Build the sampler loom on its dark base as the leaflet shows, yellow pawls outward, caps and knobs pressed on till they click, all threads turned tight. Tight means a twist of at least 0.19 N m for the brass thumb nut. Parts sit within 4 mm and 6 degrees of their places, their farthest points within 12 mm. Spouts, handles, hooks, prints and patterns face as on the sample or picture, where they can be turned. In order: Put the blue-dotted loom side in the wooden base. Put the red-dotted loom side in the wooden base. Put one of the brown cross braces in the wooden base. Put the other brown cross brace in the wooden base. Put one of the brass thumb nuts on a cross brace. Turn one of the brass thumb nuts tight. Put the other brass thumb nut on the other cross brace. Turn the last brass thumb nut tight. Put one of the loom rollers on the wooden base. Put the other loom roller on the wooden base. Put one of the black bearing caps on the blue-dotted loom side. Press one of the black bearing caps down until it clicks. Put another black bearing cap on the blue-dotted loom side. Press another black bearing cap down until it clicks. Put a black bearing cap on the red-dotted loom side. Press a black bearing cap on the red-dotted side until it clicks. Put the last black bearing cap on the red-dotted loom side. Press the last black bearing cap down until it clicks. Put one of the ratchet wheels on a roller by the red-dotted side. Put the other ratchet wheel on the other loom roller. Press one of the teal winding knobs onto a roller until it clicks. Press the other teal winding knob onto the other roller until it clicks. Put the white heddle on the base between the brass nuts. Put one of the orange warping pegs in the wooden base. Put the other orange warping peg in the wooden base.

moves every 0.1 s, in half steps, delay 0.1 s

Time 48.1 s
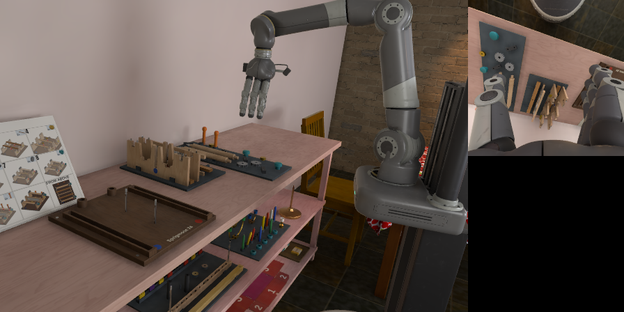C518 R526560584500600500472500404152t500408676i530590678m500590678r470590678e617477547

hold
B500500506
B500500520
R499500498 B500500538
R499500496 B500500551
R499500496 B500500555
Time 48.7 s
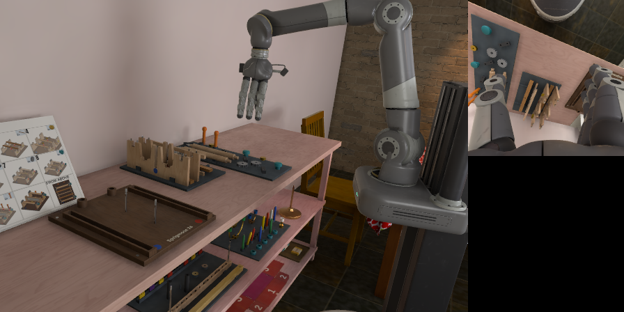C518 R522560573500600500480500402152t500408676i530590678m500590678r470590678e615477545

B500500550
B500500537
R500500502 B500500518
R500500504 B506500504
B518500499
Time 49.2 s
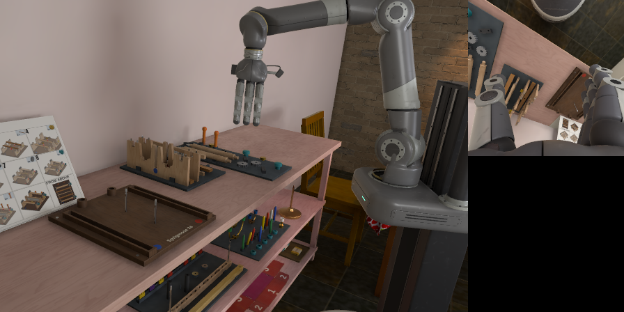C518 R516560555500600500494500400152t500408676i530590678m500590678r470590678e613477539

B533500499
B545500499
B552500499
B554500500
R500500500 B549500500
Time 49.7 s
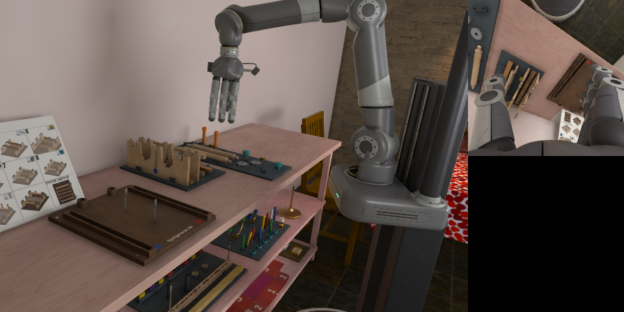C518 R494560557500600500493500400152t500408676i530590678m500590678r470590678e593477540

B539500500
B526500500
B511500500
hold
hold
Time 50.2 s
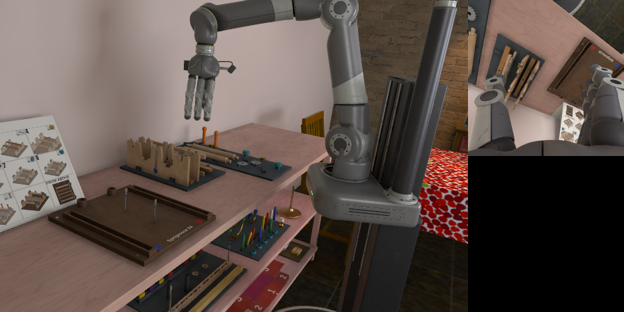C518 R478560558500600500493500400152t500408676i530590678m500590678r470590678e575477542

hold
hold
hold
hold
R498496500t500508500i500492500m500492500r500492500
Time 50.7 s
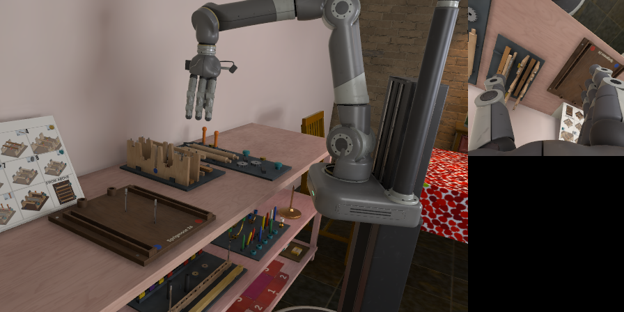C518 R479560558500600500493500400152t500408676i530590678m500590678r470590678e575477542

R496492502500502500500t500512500i500488500m500488500r500488500
R496488504t500511500i500489500m500489500r500489500
R492486507500502500500t500509499i500490499m500490499r500490499
R487488509500504500500t500507499i500489499m500489499r500489499
R481494513500506500500t500507500i500489500m500489500r500489500
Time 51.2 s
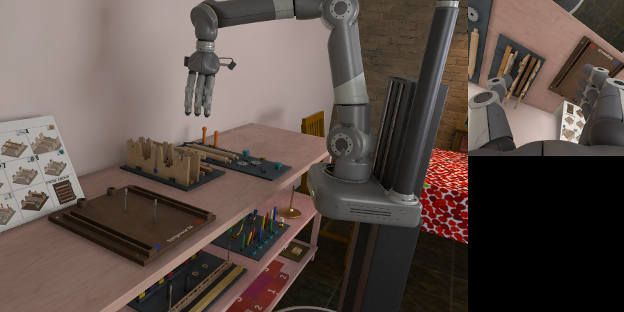C518 R477557559500600500491500400129t500422676i530574678m500574678r470574678e575477542

R477498516500506500500t500506500i500488500m500488500r500488500
R475502518500506500500t500507500i500488500m500488500r500488500
R471508520500506500500t500508499i500488500m500488500r500488500
R469512520500508500500t500509499i500488500m500488500r500488500
R469516522500508500500t500509499i500488500m500488500r500488500
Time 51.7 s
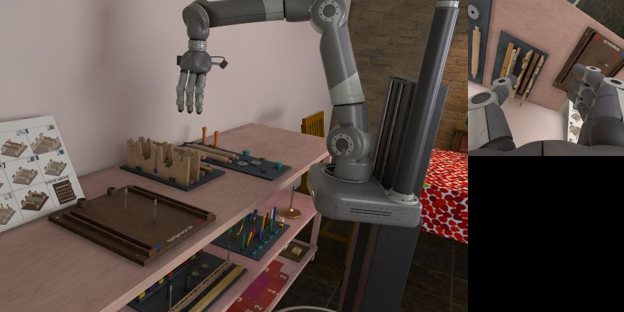C518 R470558564500600500485500401101t500432676i530556678m500556678r470556678e568480547

R469516520500508502500t500510500i500488500m500488500r500488500
R471518520500508502500t500511500i500488500m500488500r500488500
R471518520500508500500t500511500i500488500m500488500r500488500
R471520520500508500500t500511500i500488500m500488500r500488500
R471520520500508502500t500512500i500489500m500489500r500489500
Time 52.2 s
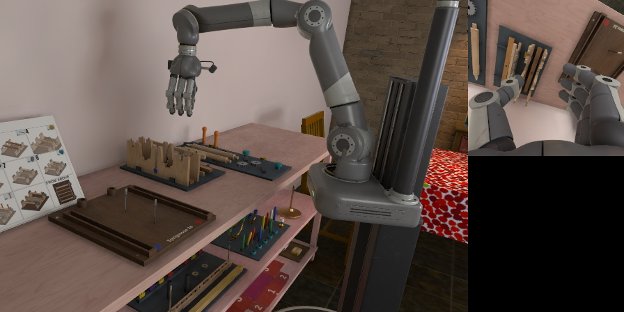C518 R462563570501600500477500403068t500446676i530538678m500538678r470538678e559484553

R473520518502508502500t500512500i500495500m500495500r500495500
R473522518502508500500t500512500i500496500m500496500r500496500
R471524520500508500500t500512500
R473524520500508502500t500512500
R475522518500508502500t500506499i500496499m500496499r500496499
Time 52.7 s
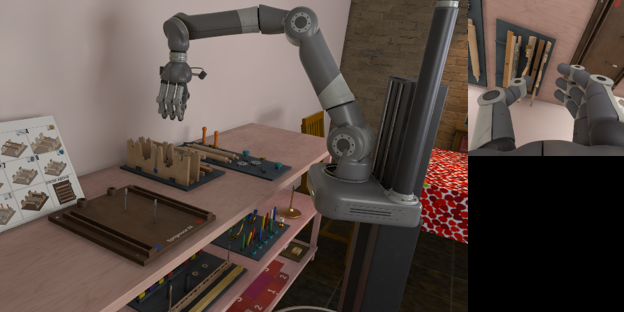C518 R454569576500600500470500405043t500463676i530529678m500529678r470529678e551490557

R475522516500508500500t500502500i500499500m500499500r500499500
R473526518500508500500t500505499i500498500m500498500r500498500
R473526520500508502500t500511497i500495499m500495499r500495499
R475526518500508502500t500501500i500501500m500501500r500501500
R477526516500508500500t500499501
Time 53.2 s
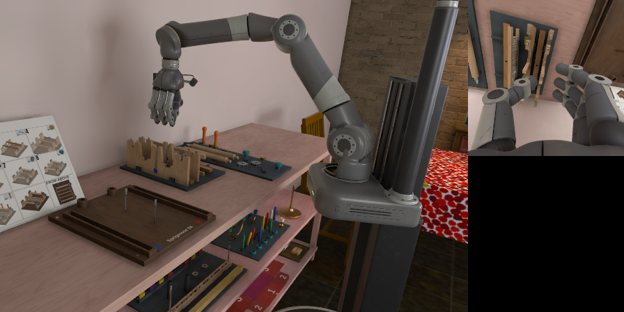C518 R447576581500600500462500408029t500473674i530525677m500525677r470525677e544496561

R477528516500508500500t500496502
R477528516502508502500
R479530515502508502500
R479530513500508500500
R479530514500508500500
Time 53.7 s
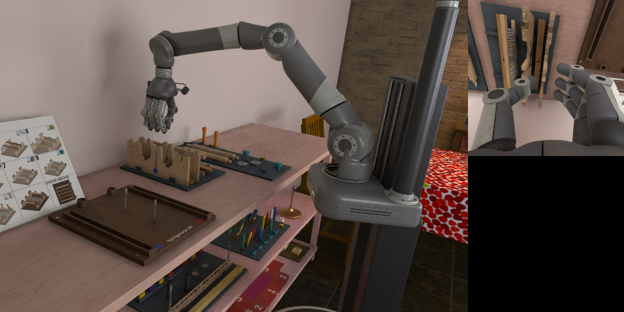C518 R441584585500600500455500411035t500469676i530528678m500528678r470528678e537502563

R483530511500508502500
R489528509500506502500
R491524509500504500500
R492522505500504500500
R496520502
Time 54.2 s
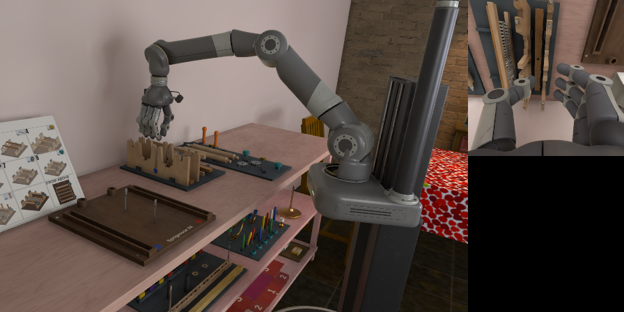C518 R436592588500600500449500414035t500469676i530528678m500528678r470528678e532508565

R500516500500502502500
R500514502
R498510502
R500506500
hold
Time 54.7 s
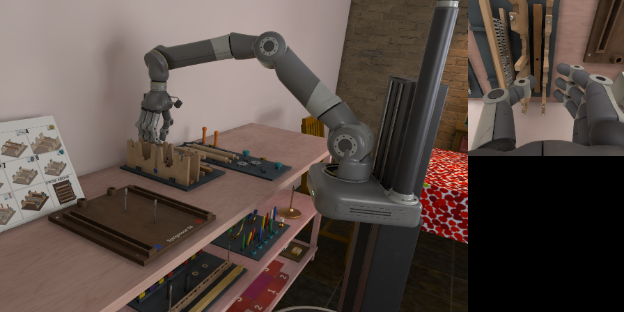C518 R436596588499600500448500414035t500469676i530528678m500528678r470528678e531509566

hold
R500500500
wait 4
R500512500t500505500i500496500m500496500r500496500
R502524500
R502532500t500505500i500496500m500496500r500496500
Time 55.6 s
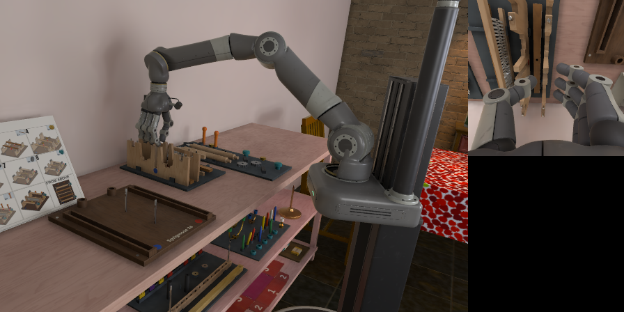C518 R436598588500600500448500414032t500471676i530526678m500526678r470526678e531509566

R500532500t500505500i500496500m500496500r500496500
R500528500t500505500i500496500m500496500r500496500
R500520500t500505500i500496500m500496500r500496500
R500510500t500505500i500496500m500496500r500496500
Rt500505500i500496500m500496500r500496500
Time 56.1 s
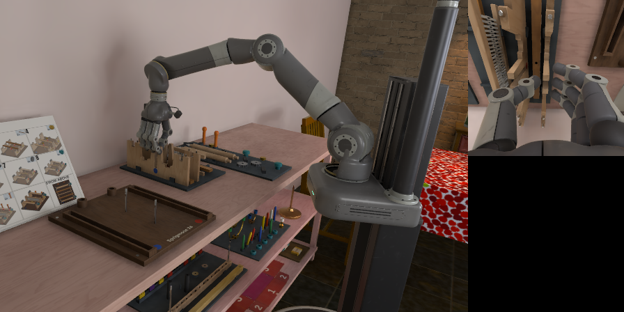C518 R436605588500600500448500414019t500478676i530520678m500520678r470520678e530511567

Rt500505500i500496500m500496500r500496500
Rt500505500i500496500m500496500r500496500
Rt500505500i500496500m500496500r500496500
Rt500505500i500496500m500496500r500496500
Rt500505500i500496500m500496500r500496500
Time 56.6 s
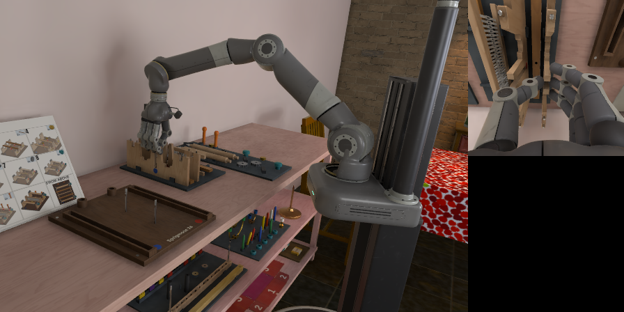C518 R436605588499600500448500414007t500485676i530515678m500515678r470515678e530511567

Rt500500499i500495500m500501500r500496500
Rt500500499i500501500m500501500r500495500
Rt500512495i500496498m500494498r500496498
Rt500523490i500491496m500488496r500492496
Rt500524488i500489495m500487495r500491495
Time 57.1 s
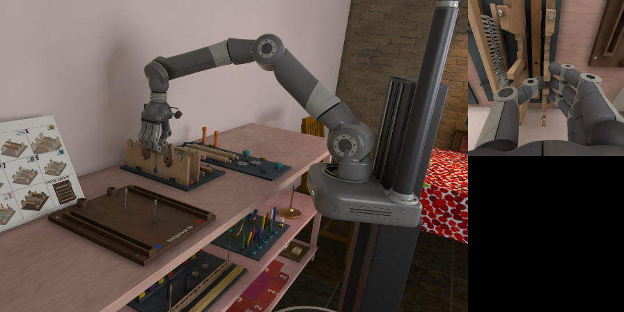C518 R436605588499600500448500414004t500487676i530512678m500514678r470511678e530511567

Rt500520490i500490496m500488495
Ri500489496m500487495
hold
Rt500520490
Rt500522489i500489495m500486494r500490496
R502496500t500524487i500487495m500484494r500489496
Rt500526486i500486494m500483493r500488495
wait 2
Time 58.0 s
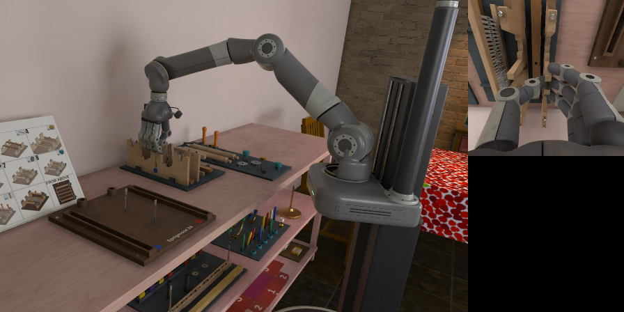C518 R436605588499600500448499415001t500489675i530511677m500514678r470510677e530511567

R500480500
R500456498
R499434484e507484489
R498426466e507482481
R496432438i500486494m500481492r500493497e504476468
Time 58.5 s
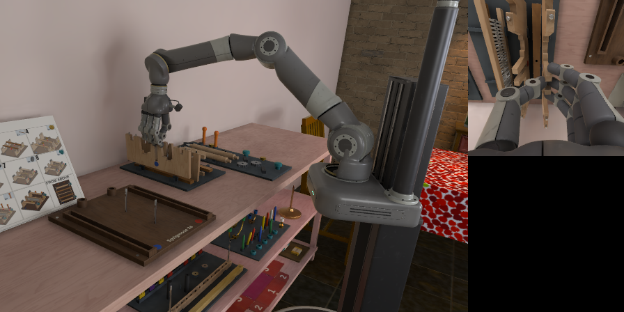C518 R436597586499600500448499414001t500490675i530511677m500514678r470507676e532509566

R492442412e501476460
R491454400e499480458
R493466398
R493472396
R493476394
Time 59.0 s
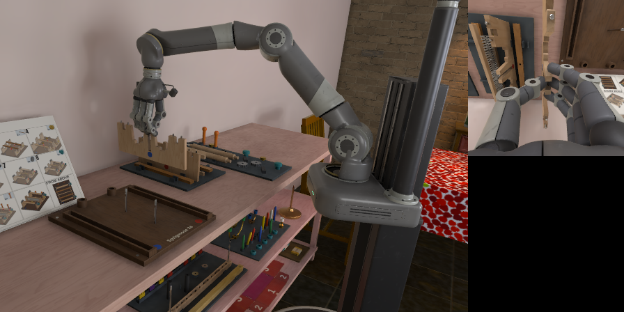C518 R434582563499600500448500414001t500490675i530511677m500514678r470507676e533502555

R491482394
R491486394
R490490392
R490492392
R490496392500498500500
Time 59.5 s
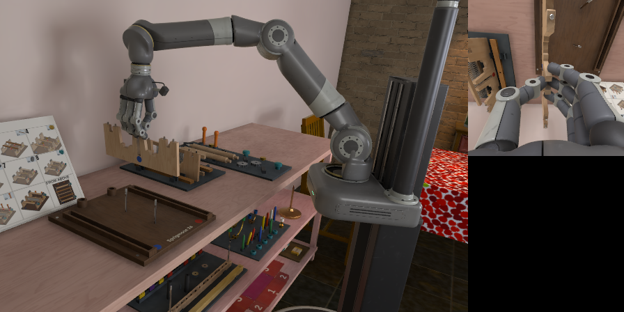C518 R432577533500600500448500414001t500490675i530511677m500514678r470507676e530501543

R491500394
R491502394
R492506392498500500500
R492512392
R491518394m500480491r500494498
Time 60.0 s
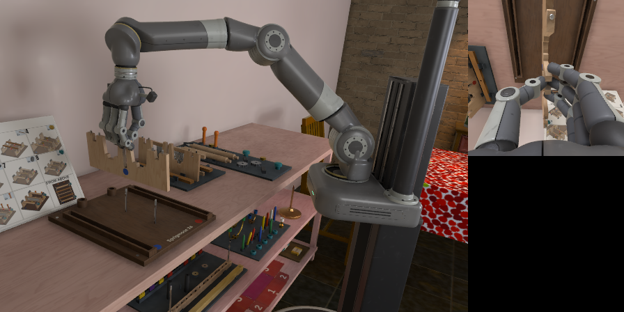C518 R429578503500600500449500414001t500490675i530511677m500514678r470507676e525506529

R491524396e473536452
R491534402e475540454
R492546420500498502500e479536459
R496554440
R498546466
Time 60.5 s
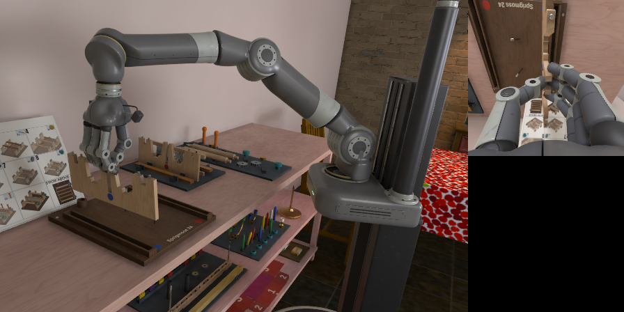C518 R427587476500600500449500414001t500490675i530511677m500514678r470507676e517516515

R499534488
R500516500
R500502502498500500500
hold
R500498500
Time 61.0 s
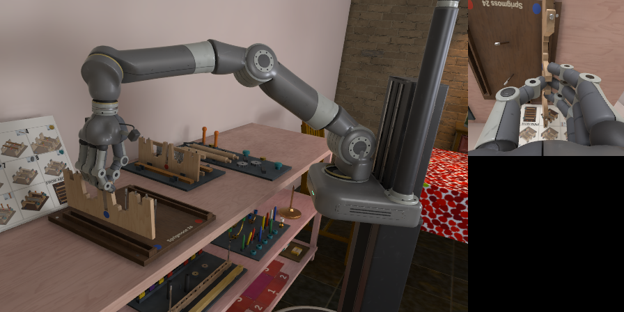C518 R426595471499600500450500414001t500490675i530511677m500514678r470507676e516519514

hold
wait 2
R502510504494502504500
R503520508490504507500t500524487i500486493m500479490r500495498
R503522510490504507500
R502522504490502505500
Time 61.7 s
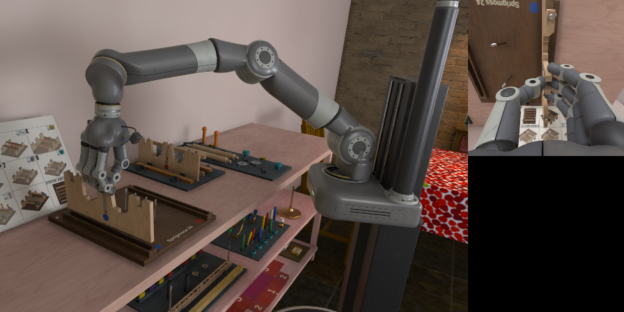C518 R427597472497600496448495415001t500490675i530511677m500514678r470507676e517516517

R502520502494502502500
R502514502
R500508500
hold
hold
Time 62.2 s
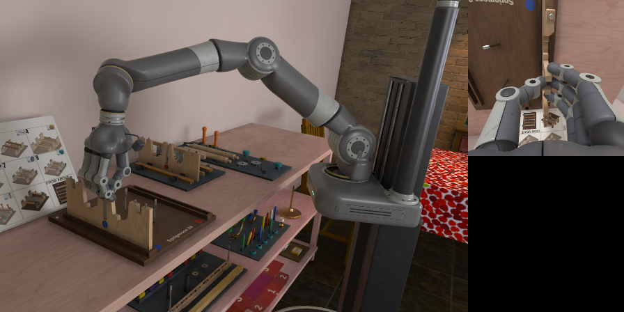C518 R427602472494600492447490416000t500490675i530510677m500514678r470507676e518515521

hold
R500510500
R500520500
R502526500
R502524500
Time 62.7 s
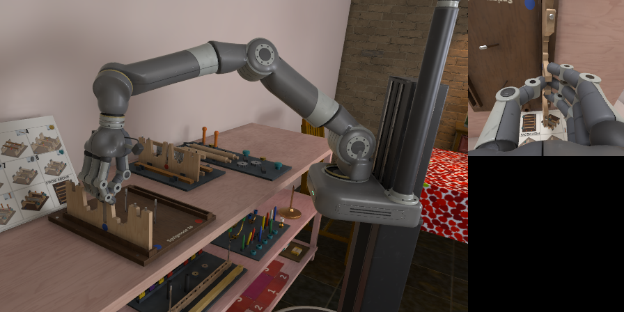C518 R427604472495600492447490416000t500490675i530510677m500514678r470507676e517516521

R502522502500500500500
R500522500t500525486i500487495m500484494r500491496
hold
hold
R500514500t500519490i500490496m500487495r500493497
R500506500t500507497i500496499m500495499r500498499
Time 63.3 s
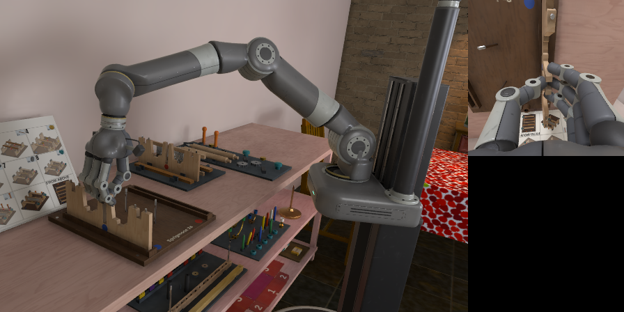C518 R427605472493599491447489416000t500491674i530511677m500514678r470507676e517515522

R500502500t500499500i500501500m500501500r500501500
R502500500t500498500i500502500m500502500r500502500
Rt500497500i500503500m500503500r500504500
R500496500t500496500i500504500m500504500r500505500
R500480500t500484500i500514500m500512499r500516501
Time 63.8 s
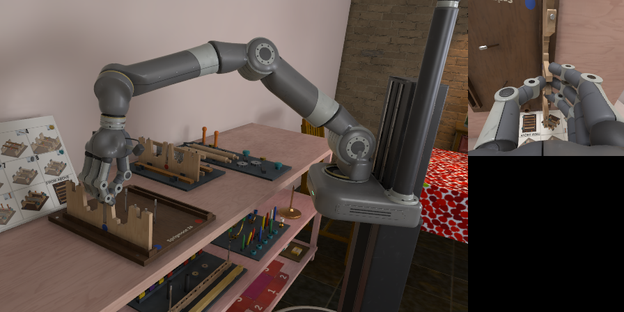C518 R427604473494600492447490416006t500488675i530513677m500517678r470508676e517515521

R500460502t500482501i500518500m500517499r500519501
R503442518t500485501i500519500m500513499r500523501
R507442542502500500500i500507501m500503500r500511501
R509452570t500496500i500500501r500503501
R512466591502500498500i500496501r500498501
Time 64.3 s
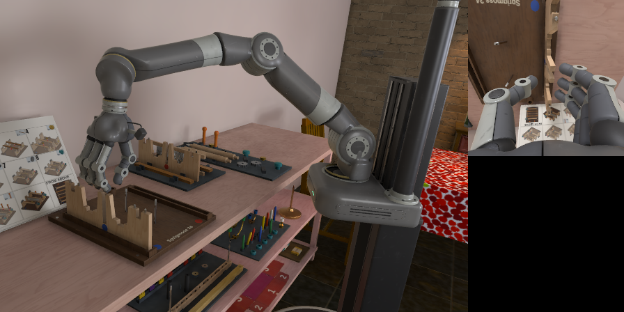C518 R427593477494600493447490416039t500470676i530534678m500533678r470532677e521511523

R513474601i500497500m500498500
R513482601502500498500r500498500
R515486601r500499500e521480549
R515488603502500498500e521484549
R515490605504500496500e521486543
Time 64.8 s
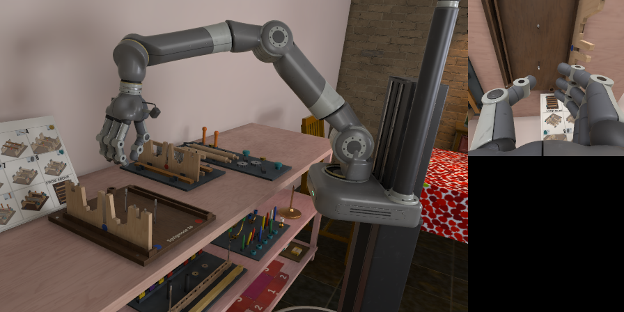C518 R431587504495600494447492415038t500469676i530530678m500530678r470530678e528502536

R513492601
R513496601
R515496603502500498500
R515496605504500498500
R513498603
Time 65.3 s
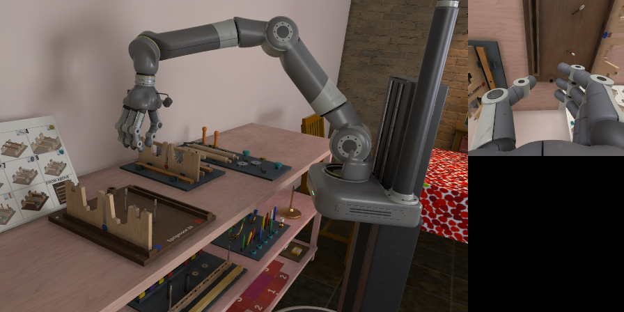C518 R435584533497600495447494415038t500469676i530530678m500530678r470530678e534498548

R513500601502500498500
R515502603502500498500
R513504603504500498500
R513506601
R513508601
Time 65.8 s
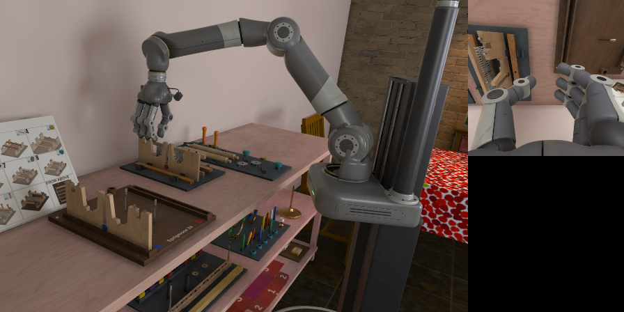C518 R439585562498600497447497415038t500469676i530530678m500530678r470530678e538499557

R515510605502500498500
R515514603504500498500
R513520597
R512526585
R509532572502500500500e498524534
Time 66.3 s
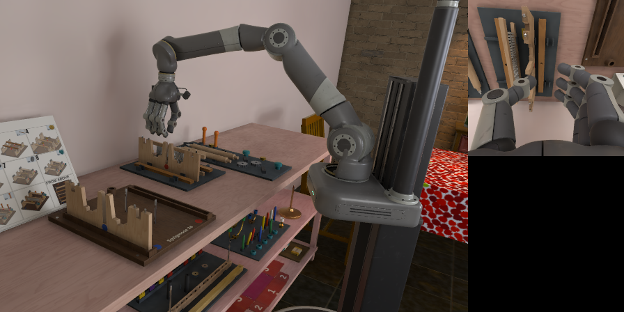C518 R443588591500600499448499415038t500469676i530530678m500530678r470530678e538503567

R505534542
R501528518
R500514504
hold
hold
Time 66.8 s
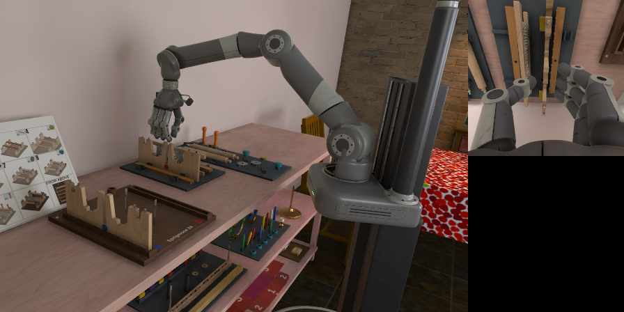C518 R445596601500600500448500415038t500469676i530530678m500530678r470530678e537507572

hold
hold
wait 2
R500516498t500505500i500495500m500496500r500495500
R500532498
R500540500i500495500m500496500r500495500
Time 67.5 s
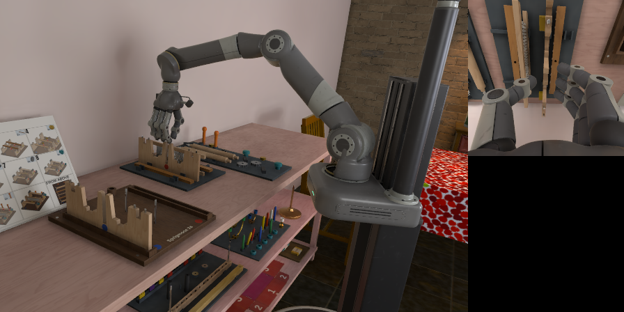C518 R445598601500600500447500415034t500471676i530528678m500528678r470528678e537507572

R500540500t500505500i500495500m500496500r500495500
R500534500t500504500i500495500m500496500r500495500
R500526500t500504500i500495500m500496500r500495500
R500514500t500504500i500495500m500496500r500495500
Rt500504500i500495500m500496500r500495500
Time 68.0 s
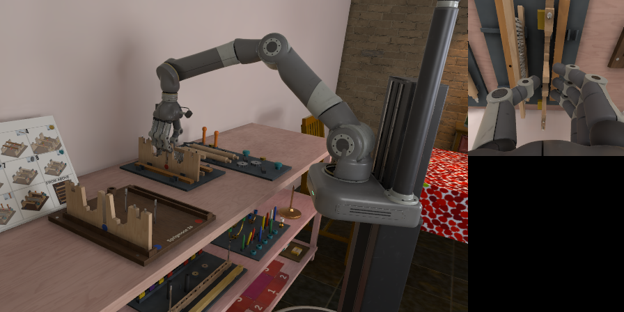C518 R445607601500600500448500415022t500477676i530520678m500522678r470520678e535510574

Rt500504500i500495500m500496500r500495500
Rt500504500i500495500m500496500r500495500
Rt500504500i500495500m500496500r500495500
Rt500504500i500495500m500496500r500495500
Rt500504501i500495500m500496501r500494500
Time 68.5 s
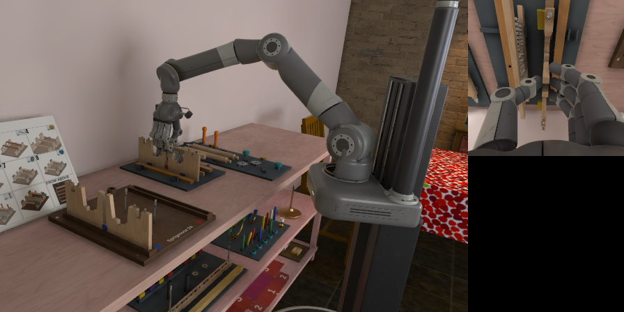C518 R445607601500600500448500415011t500482676i530513678m500516678r470513678e535510574

Rt500500501i500494500m500496501r500494500
Rt500499500i500499499m500495500r500500499
Ri500500499m500494499
Rt500507497i500496498m500497498r500495498
Rt500518493i500490497m500493497r500489497
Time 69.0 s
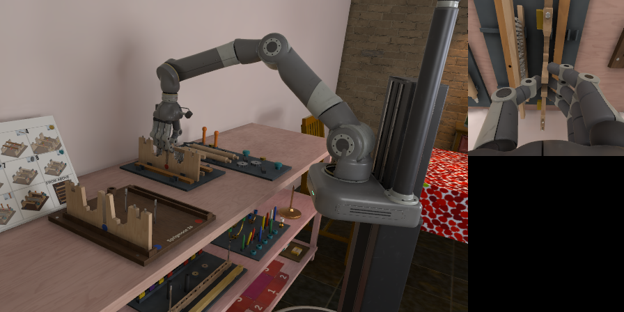C518 R445607601500600500448500415005t500482676i530511678m500510678r470511678e536510574

Rt500527487i500484494m500488494r500484494
Rt500529485i500483493m500486494r500483493
R502500500
Rm500486494
R500496500
R500482500
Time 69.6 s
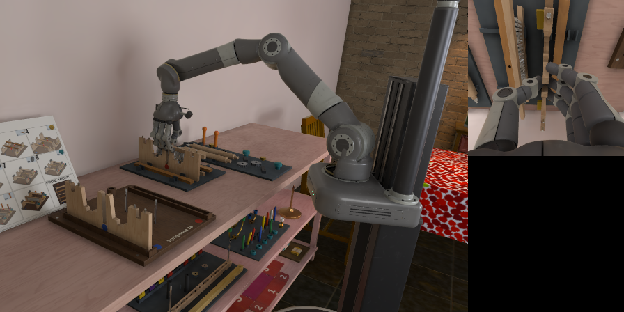C518 R445607601500600500448500415001t500485676i530508678m500509677r470508678e536510574

R500462498
R503446486
R508438467
R512444439
R514454419500498498500
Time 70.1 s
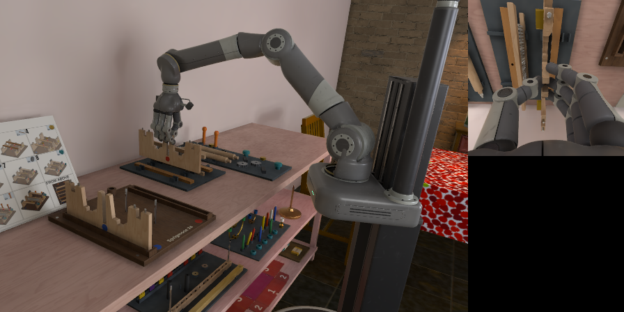C518 R445597598499600500448500415001t500485675i530508678m500510677r470508678e538505571

R516466407
R515476405
R517482403500500500500i500485493r500483492
R517486401e524470468
R517490401
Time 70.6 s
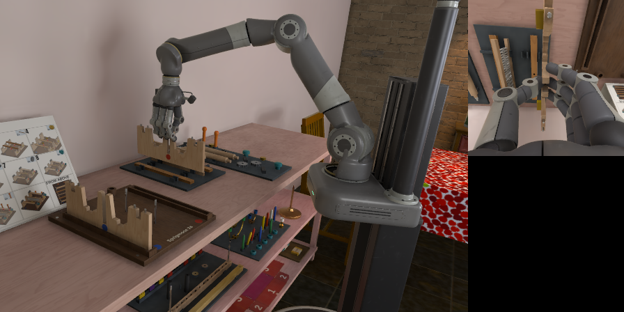C518 R450588572500600500448500414001t500485675i530508678m500510677r470508678e545494559

R517494403
R517498401
R519502400
R517508403500498500500
R518516407
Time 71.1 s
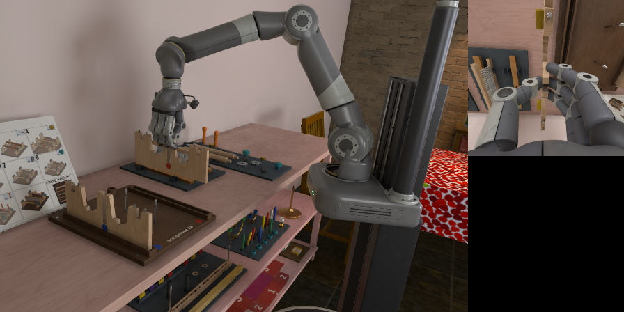C518 R455587544500600500448500414001t500485675i530508678m500510677r470508678e549488550

R514528419
R512536439
R506536468498500500500
R501528488
R502514498
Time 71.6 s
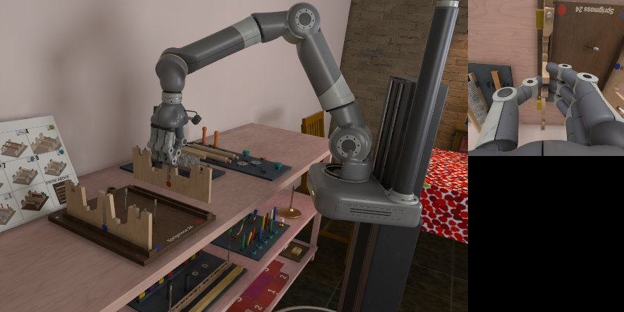C518 R458595525500600501449500414001t500485675i530508678m500510677r470508678e547488544

hold
hold
Rt500527486r500482491
hold
hold
R500498500
